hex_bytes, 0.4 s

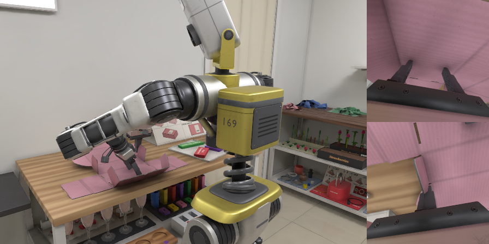R -219 459 1294, -14 98 17, -78 0 -63, 0. L -206 487 1114, 36 89 27, -60 0 80, 75. Base. Camera 505, 0 24 97, 100 -1 0

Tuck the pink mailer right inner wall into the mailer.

8957FB6C57FD7E080BFFF800800800800800800504800800800
